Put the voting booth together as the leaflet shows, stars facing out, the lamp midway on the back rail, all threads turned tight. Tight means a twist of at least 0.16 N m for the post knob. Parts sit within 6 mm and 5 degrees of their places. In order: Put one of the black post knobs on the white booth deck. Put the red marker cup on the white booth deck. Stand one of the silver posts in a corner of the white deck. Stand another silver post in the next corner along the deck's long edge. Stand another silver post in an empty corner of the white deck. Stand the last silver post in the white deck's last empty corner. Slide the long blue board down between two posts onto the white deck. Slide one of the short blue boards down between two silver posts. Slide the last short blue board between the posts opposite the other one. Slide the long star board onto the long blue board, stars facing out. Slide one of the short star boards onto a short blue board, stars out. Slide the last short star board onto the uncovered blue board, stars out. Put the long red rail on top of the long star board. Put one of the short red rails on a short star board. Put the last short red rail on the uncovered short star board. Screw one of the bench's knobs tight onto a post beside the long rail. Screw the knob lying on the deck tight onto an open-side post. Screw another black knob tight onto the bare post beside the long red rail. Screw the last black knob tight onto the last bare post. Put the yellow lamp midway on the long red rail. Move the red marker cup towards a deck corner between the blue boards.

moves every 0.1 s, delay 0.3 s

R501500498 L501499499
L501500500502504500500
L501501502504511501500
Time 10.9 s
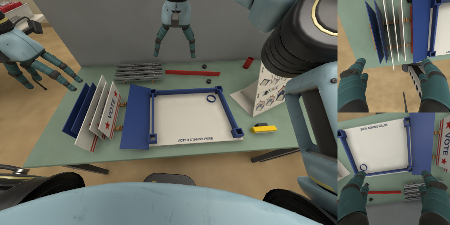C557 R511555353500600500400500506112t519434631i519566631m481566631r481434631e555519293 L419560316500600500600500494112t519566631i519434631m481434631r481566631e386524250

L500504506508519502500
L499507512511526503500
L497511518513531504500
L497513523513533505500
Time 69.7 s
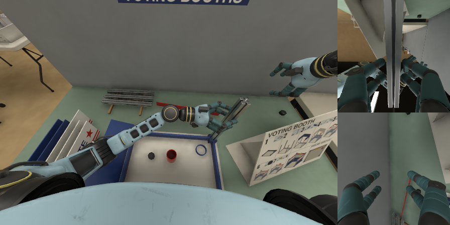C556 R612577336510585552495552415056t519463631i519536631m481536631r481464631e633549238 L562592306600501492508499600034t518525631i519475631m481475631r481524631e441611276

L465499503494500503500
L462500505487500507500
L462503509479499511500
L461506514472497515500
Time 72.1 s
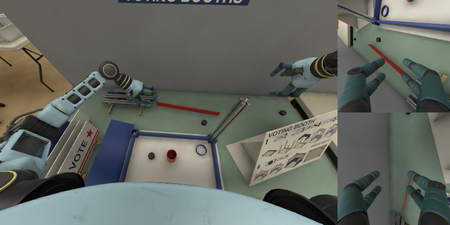C556 R612577335510585552495552415056t519463631i519536631m481536631r481464631e634549238 L482612343565576496425562477036t518526631i519474631m481474631r481526631e402582283

L435513527485468521500
L435514526487467521500
L435515525489467521500
L436517524490466521500
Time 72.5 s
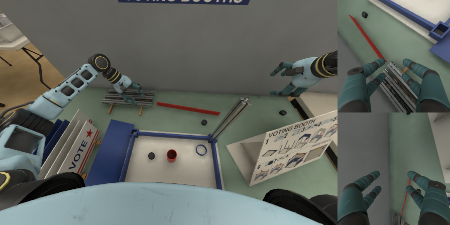C556 R612577335510585552495552415056t519463631i519536631m481536631r481464631e634549238 L461616352548588497428537441036t518526631i519474631m481474631r481526631e401577285

L437519523492466521500
L439521521494466521500
L447523518496468520500
L457524514498471519500
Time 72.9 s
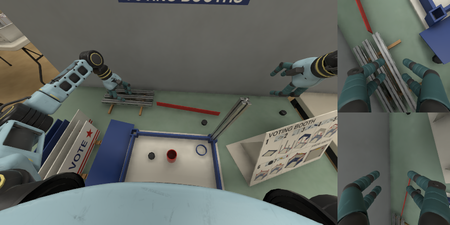C556 R612577335510585552495552415056t519463631i519536631m481536631r481464631e634549238 L440622360528596498449513415036t518526631i519474631m481474631r481526631e402574288

L470524509499476515500
L482522505501481512500
L491515502501488508500
hold
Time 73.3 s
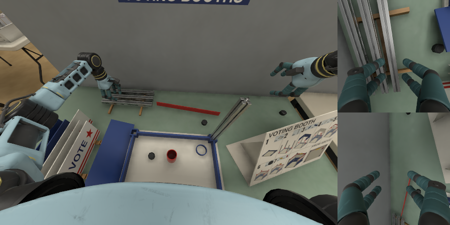C557 R612577335510585552495552415056t519463631i519536631m481536631r481464631e634549238 L423629366509600499480501402036t518526631i519474631m481474631r481526631e405573291

hold
hold
hold
L499511498i500501500m500501500r500499500
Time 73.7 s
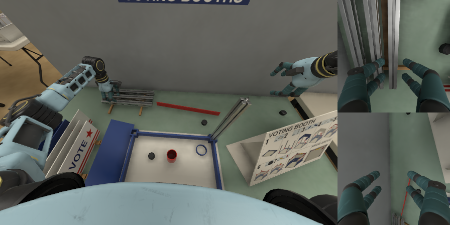C557 R612577335510585552495552415056t519463631i519536631m481536631r481464631e634549238 L420634367501600500493500400036t518526631i519474631m481474631r481526631e407574292

L499521497t500497500i500506499m500506499r500494499e502504499
L499529497t500501500i500501500m500501500r500499500
L499529498501500500500t500496500i500506499m500506499r500494499
L499524498t500501500i500498500m500498500r500502500
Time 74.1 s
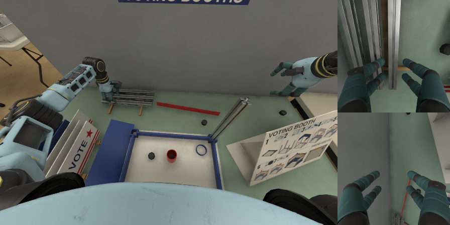C556 R612577335510585552495552415056t519463631i519536631m481536631r481464631e634549238 L420636367500600500493500400035t518526631i519474631m481474631r481526631e407574292

L500518498
L500511498i500497501r500503501
hold
hold
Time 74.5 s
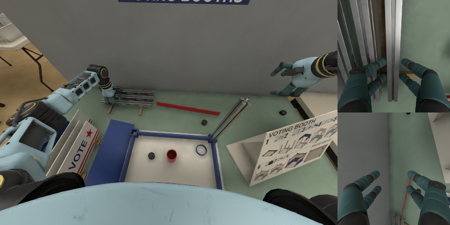C557 R612576335510585552495552415056t519463631i519536631m481536631r481464631e634549238 L419644367500600500493500400030t518524631i519477630m481477631r481523630e408576292

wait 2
Lt500496501i500505500m500504501r500495500
hold
Lt500496500i500505500m500504500r500495500
Lt500494500i500500499m500505500r500495500
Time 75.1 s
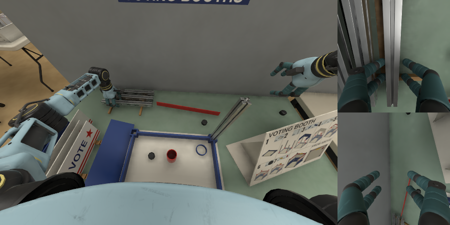C556 R612576335510585552495552415056t519463631i519536631m481536631r481464631e634549238 L419646367500600501493501400034t518526631i519476631m481475631r481525631e409577291

Lt500494500i500499500m500506500r500495500
Lt500495500r500499500
Lt500495498i500509498m500509497r500491497
Lt500484492i500526489m500525488r500475488
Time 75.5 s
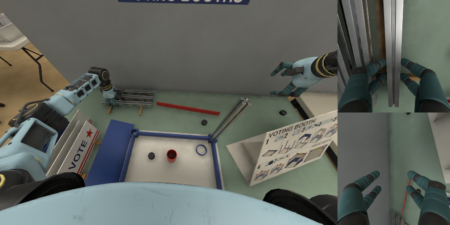C557 R612576335510585552495552415056t519463631i519536631m481536631r481464631e634549238 L420647367500600501493501400025t518521631i519479631m481479631r481520631e409577291

Lt500475486i500539478m500539476r500462477
Lt500473485i500540475m500541473r500459473
L500499499r500460474
hold
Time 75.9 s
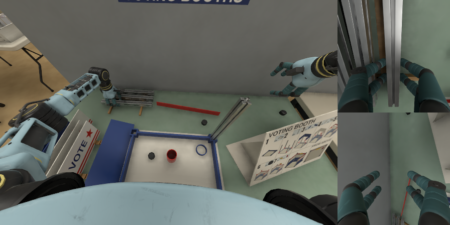C557 R612576335510585552495552415056t519463631i519536631m481536631r481464631e634549238 L420647367500600501493501400021t518518631i519480631m481481631r481518631e409577291

L500491499
L500475499
L503460500503504500500
L509449500508509500500
L519447500514515501500
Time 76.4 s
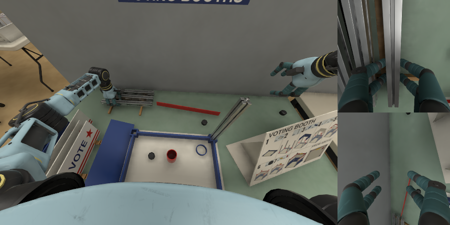C557 R612576335510585552495552415056t519463631i519536631m481536631r481464631e634549238 L420646367500600501493501400019t518516630i519481631m481482631r481517630e409577291

L532449500520521502500
L544453500524525503500
L553455500527527505500
L558455501528528507500e490492492
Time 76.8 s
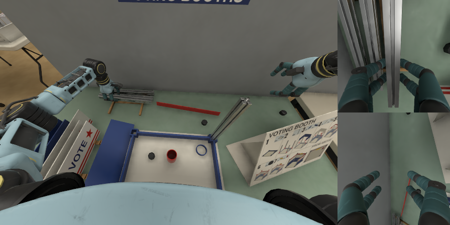C557 R612576335510585552495552415056t519463631i519536631m481536631r481464631e634549238 L422633367499600508485508401019t518516630i519481631m481482631r481517630e403573288

L561454501528527509500
L562452500528527511500
L562451500528526512500
L561448499528524514500
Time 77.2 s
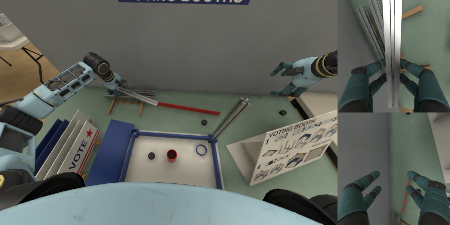C557 R612576335510585552495552415056t519463631i519536631m481536631r481464631e634549238 L437618368499593536458532415019t518516630i519481631m481482631r481517630e397571284

L560447499529523515500
L559445499529521517500
L557445499530519518500
L555446499530517520500e524493523
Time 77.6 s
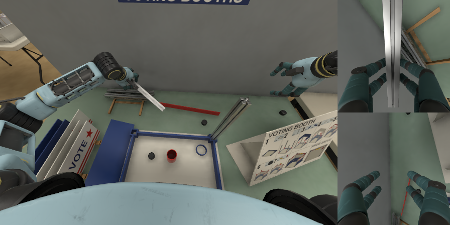C557 R612577335510585552495552415056t519463631i519536631m481536631r481464631e634549238 L457602370501578563431546444019t518516630i519481631m481482631r481517630e398570286

L552448499531516521500e527490523
L547454499530514521500
L539464499528511520500
L528478499524508517500
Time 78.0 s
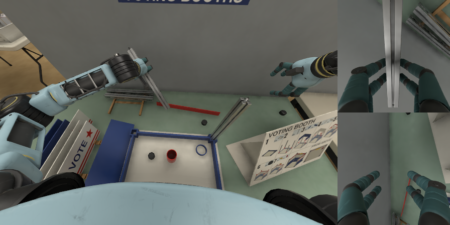C557 R612577335510585552495552415056t519463631i519536631m481536631r481464631e634549238 L475585371503554584413542476019t518516630i519481631m481482631r481517630e405569292

L517492500519506514500t500475487m500541472r500461475
L508500500514504510500
hold
hold
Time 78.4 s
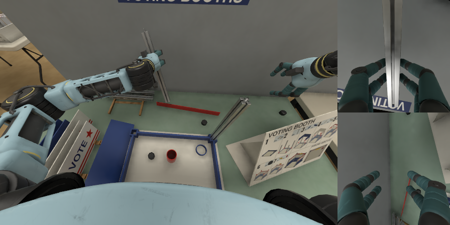C557 R612577335510585552495552415056t519463631i519536631m481536631r481464631e634549238 L489572371506527596403524499019t518516630i519481631m481482631r481517630e412567298

L499500499
hold
hold
B498502500
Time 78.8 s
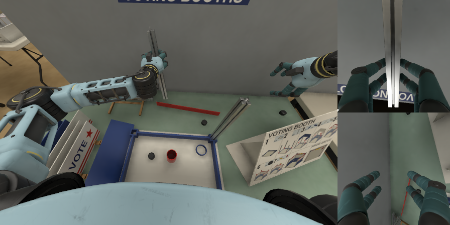C557 R612577335510585552495552415056t519463631i519536631m481536631r481464631e634549238 L492571371507515599401515505019t519516630i519481631m481482631r481517630e413568298

B490507500
B480514500
B469521500
B460528500
